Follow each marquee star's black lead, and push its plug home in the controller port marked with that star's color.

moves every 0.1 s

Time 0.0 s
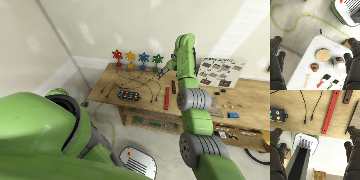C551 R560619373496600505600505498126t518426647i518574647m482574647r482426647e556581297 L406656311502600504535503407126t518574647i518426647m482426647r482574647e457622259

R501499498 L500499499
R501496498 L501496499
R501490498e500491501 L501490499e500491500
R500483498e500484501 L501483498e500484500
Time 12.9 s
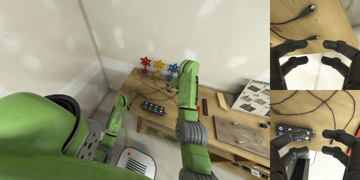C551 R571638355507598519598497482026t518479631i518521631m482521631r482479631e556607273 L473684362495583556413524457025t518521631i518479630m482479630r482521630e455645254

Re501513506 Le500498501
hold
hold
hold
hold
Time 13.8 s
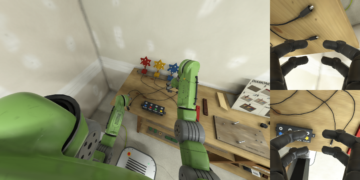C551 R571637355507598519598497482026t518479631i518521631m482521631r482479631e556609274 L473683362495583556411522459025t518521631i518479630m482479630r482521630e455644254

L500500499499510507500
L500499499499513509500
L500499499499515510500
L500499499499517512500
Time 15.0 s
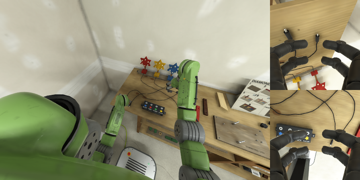C551 R571637355507598519598497482026t518479631i518521631m482521631r482479631e556609274 L473683362495583555417466544025t518521631i518479630m482479630r482521630e455642254

L500499499498533522500
L500499499498534523500
L500499499499534523500
L500500499498535523500
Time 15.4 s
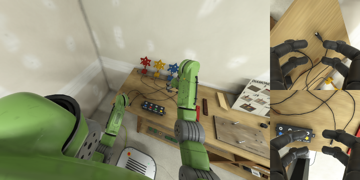C551 R571637355507598519598497482026t518479631i518521631m482521631r482479631e556609274 L473683362495583556469446578025t518521631i518479630m482479630r482521630e455641253

L500499499498535524500
L499499499498535524500
L499499499498535524500
L500499499498535523500
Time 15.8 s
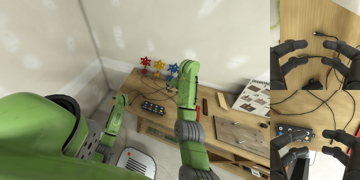C551 R571637355507598519598497482026t518479631i518521631m482521631r482479631e556609274 L473683362495583555531449580025t518521631i518479630m482479630r482521630e455640254

L500499499498534523500
L500499500499533522500
L500500499498533522500
L500499499498531521500
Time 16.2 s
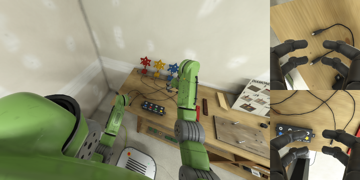C551 R571637355507598519598497482026t518479631i518521631m482521631r482479631e556609274 L473683362495583556579469553025t518521631i518479630m482479630r482521630e455639254

L500499499499529520500
L500499499499528519500
L500499499498526517500
L500499499498524516500
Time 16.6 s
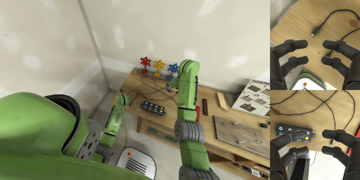C551 R571637355507598519598497482026t518479631i518521631m482521631r482479631e556609274 L473683362495583556599496516025t518521631i518479630m482479630r482521630e455638253

L500499499499522515500
L500500499499519513500
L500500499499517511500
L500499499499515510500
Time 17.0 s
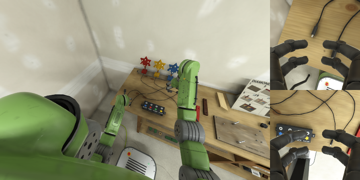C551 R571637355507598519598497482026t518479631i518521631m482521631r482479631e556609274 L473683362495583555598515486025t518521631i518479630m482479630r482521630e455637253

L500499499500512508500
L500499499500509506500
L500499499500507504500
L500499499500504503500
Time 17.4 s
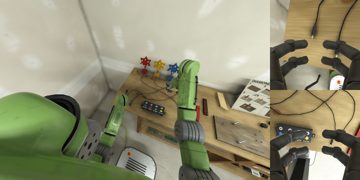C551 R571637355507598519598497482026t518479631i518521631m482521631r482479631e556609274 L473683362495583556593525472025t518521631i518479630m482479630r482521630e455637253

hold
hold
R505505493502502499500 Le500493501
R510512487504504498500
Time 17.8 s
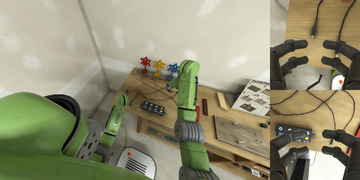C551 R572639354507598520598496481026t518479631i518521631m482521631r482479631e556611273 L473684362494583556592526471025t518521631i518479630m482479630r482521630e455636253

R514519482505506497500
R516524478506507496500
R518528473507508496500
R521533469507508495500
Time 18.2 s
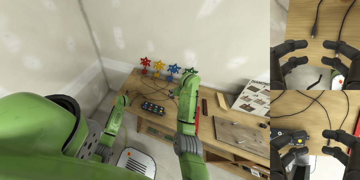C551 R579649345514595527596494471026t518479631i518521631m482521631r482479631e556624260 L473684362494583556592526471025t518521631i518479630m482479630r482521630e455636253

R521535467507509495500
R519536465507509495500
R519536464507509495500
R518536464507508495500
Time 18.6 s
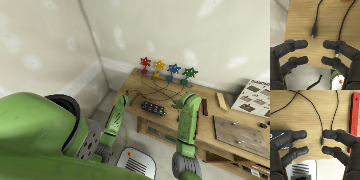C551 R588664332525590535590491458026t518479631i518521631m482521631r482479631e553636241 L473684363495583556592526471025t518521631i518479630m482479630r482521630e455636253

R516535465507507495500
R514533466506507496500
R512528471505506496500
R510523476504505497500
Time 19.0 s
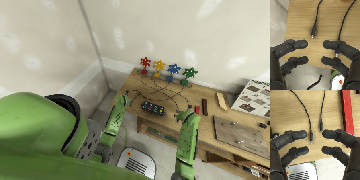C551 R594678318534585540585490449026t518479631i518521631m482521631r482479631e549643223 L473684363494583556592526471025t518521631i518479630m482479630r482521630e455636254

R507518481503504497500
R505513485502503498500
R503507491
hold
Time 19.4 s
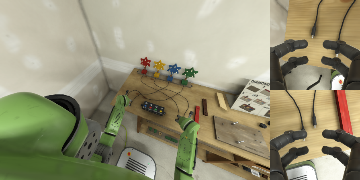C551 R597684312537583541583490445026t518479631i518521631m482521631r482479631e546644216 L473684363494583556592526471025t518521631i518479630m482479630r482521630e455636254

hold
hold
Re500499500 Le500505500
R499499500501500500500
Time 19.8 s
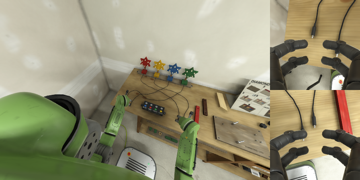C551 R597684312538583541583490445026t518479631i518521631m482521631r482479631e546643216 L473684363494583556592526471025t518521631i518479630m482479630r482521630e455636254

hold
hold
hold
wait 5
R503502502497500502500 L499499500498501500500
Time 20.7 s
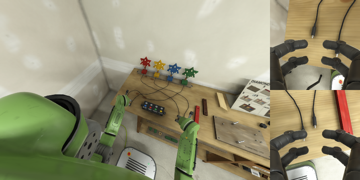C551 R597684312537583541583490445026t518479631i518521631m482521631r482479631e546643215 L473684363495583556592526471025t518521631i518479630m482479630r482521630e455637254

R506504506495500504500 L499499501497502500500
R508505510493500506500 L499499503496502500500
R509507512491499508500 L499499504495502501500
R511510515489499509500 L499499504494502501500
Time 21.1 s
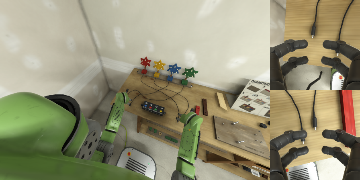C551 R600687317528591531584492446026t518479631i518521631m482521631r482479631e550643226 L472684364496586550591524466025t518521631i518479630m482479630r482521630e456636257

R513511517488499510500 L499498504493502501500
R514513518487499512500 L498499504493502501500
R515514518487499512500 L498498504494502501500
R513515516488499511500 L499498503495502500500
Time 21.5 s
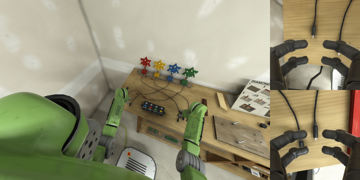C551 R606694324512598513586496449026t518479631i518521631m482521631r482479631e561638245 L472684366496591542590522461025t518521631i518479630m482479630r482521630e458635264

R511516514489499509500 L499498502495502500500
R509518512491499508500 L499498501496502500500
R508518509493499506500 L499498501497501501500
R505515505496500504500 L499500500
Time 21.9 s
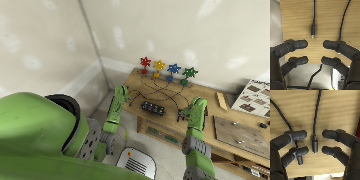C551 R609702328501600500587499450026t518479631i518521631m482521631r482479631e570632260 L472683366496593537589520458025t518521631i518479630m482479630r482521630e458634267

R502512502
hold
R499501498
hold
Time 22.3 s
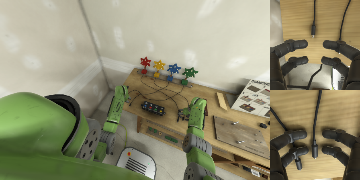C551 R610704329501600500587499450026t518479631i518521631m482521631r482479630e571631262 L472683366496593537589520458025t518521631i518479630m482479630r482521630e459634268

hold
hold
hold
Rt500506500i500495500m500495500r500505500
hold
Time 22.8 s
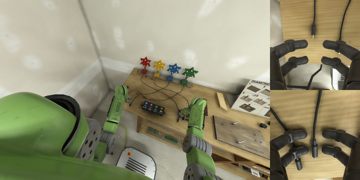C551 R610704329501600500587499450025t518480631i518520631m482520631r482479630e571631262 L472683367496593537589520458025t518521631i518479630m482479630r482521630e459634268

Ri500495500m500495500
Rt500503500i500495500m500495500r500505500
Ri500495500m500495500r500505500
Rt500502500i500495500m500495500
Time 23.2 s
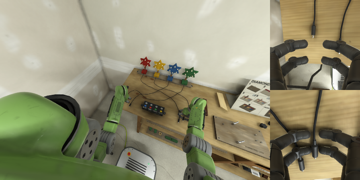C551 R610704329501600500587499450012t518486630i518514631m482514630r482485630e571631262 L472683366496593537589520458025t518521631i518479630m482479630r482521630e459634268

Rt500503500i500495500m500495500r500505500
Rt500503500i500495500m500501500r500499500
Rt500504500i500495500m500501500
Rt500504500i500495500r500499500
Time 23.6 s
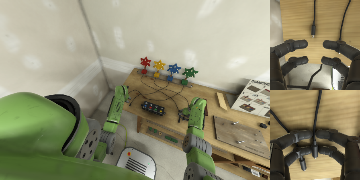C551 R610704329501600500587499450003t518489630i518508631m482513631r482486630e571631262 L472683366496593537589520458025t518521631i518479630m482479630r482521630e459634268

Rt500504500i500495500
Rt500504500i500495500
Rt500504500i500494500
Rt500500499i500498499m500499500r500501500
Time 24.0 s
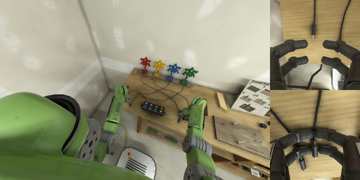C551 R610704329501600500587499450000t518491632i518506632m482513631r482485631e571631262 L472683367496593537589520458025t518521631i518479630m482479630r482521630e459634268

Rt500507495i500488492m500489494r500512494
Rt500514489i500479483m500479486r500521486
Rt500519485i500473476m500474480r500527480
Rt500518486i500474478m500475482r500525482
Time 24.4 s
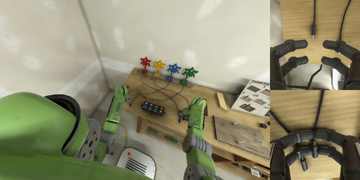C551 R610704329501600500587499450000t518492630i518505630m482510629r482488629e571631262 L472683366496593537589520458025t518521631i518479630m482479630r482521630e459634268

R500497499501500500500t500517487i500475479m500476483
R499492499504499498500
R498486500507499496500
R496482499509500495500
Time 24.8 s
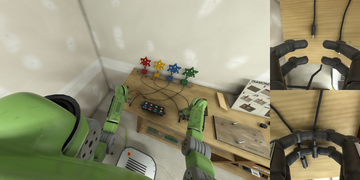C551 R609701329503600505587500451000t518493630i518504630m482510628r482488629e569633258 L471683366496593537589520458025t518521631i518479630m482479630r482521630e458634268

R494478500512500494500
R491477501514499493500
R488477502516499492500i500475480
R485478503517499491500
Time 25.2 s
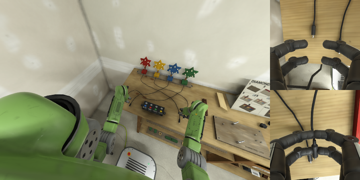C551 R606692330513596525587500451000t518493630i518504630m482510629r482488629e562638247 L472683367496593537589520458025t518521631i518479630m482479630r482521630e459634268

R481480505518499491500t500517487
R479482506518499491500i500475479r500525483
R477485507518499490500
R475488508518500490500
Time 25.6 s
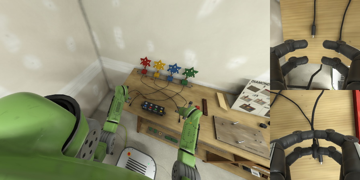C551 R600685333524586545588501453000t518493630i518504630m482510629r482488629e553643233 L472683367496593537589520458025t518521631i518479630m482479630r482521630e459634268

R473490509519499491500
R472491509519499491500
R471493510519499491500
R470494510519499490500
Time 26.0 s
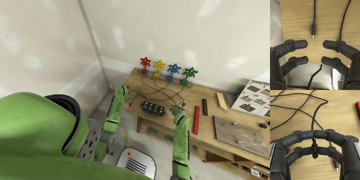C551 R587679338535565568588501453000t518493631i518504630m482510629r482488629e548645221 L472683367496593537589520458025t518521631i518479630m482479630r482521630e459634268

R469495510519499490500
R470496511519499491500
R471498511518498491500m500475483
R471499510518498490500
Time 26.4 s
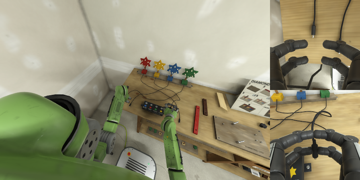C551 R577677343541543580589501454000t518493631i518504630m482510629r482488629e548648215 L472683367496593537589520458025t518521631i518479630m482479630r482521630e459634269

R473501509518499490500
R476503508518499491500i500474478
R479504507516498492500t501518485
R483505506514498493500
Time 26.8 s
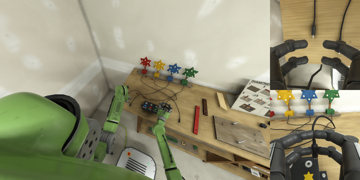C551 R566677347544516588590500455000t518492631i518504630m482510629r482488629e549650218 L472683367496593537589520458025t518521631i518479630m482479630r482521630e459634269

R489506504511499495500
R494507502509499496500 L500499499
R497506500506499497500
hold
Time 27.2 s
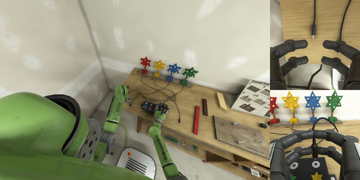C551 R561680349543498590590500457000t518493631i518504630m482510629r482488629e548651223 L472683367496593537589520458025t518521631i518479630m482479630r482521630e459634268

hold
hold
hold
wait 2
R500498499
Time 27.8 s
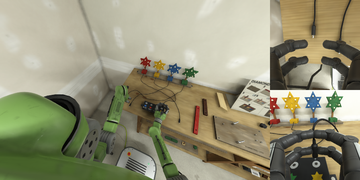C551 R561680349543498590590500457000t518492631i518504630m482510629r482488629e548651223 L472683367496593537589520458025t518521631i518479630m482479630r482521630e459634268

R500498498
hold
hold
hold
R500501499
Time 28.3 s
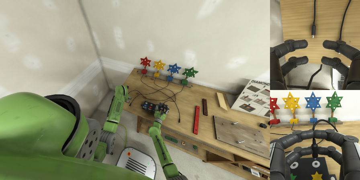C551 R561680349543498590590500457000t518492631i518504630m482510629r482488629e548651222 L472683367496593537589520458025t518521631i518479630m482479630r482521630e459634268

R500503498
R501504498
R501504498
R500505498
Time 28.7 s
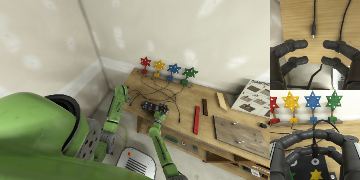C551 R562682348543498590590500457000t518492631i518504630m482510629r482488629e548651223 L472683367496593537589520458025t518521631i518479630m482479630r482521630e459634268

R500505499
R500505499
R500505499
R500505499
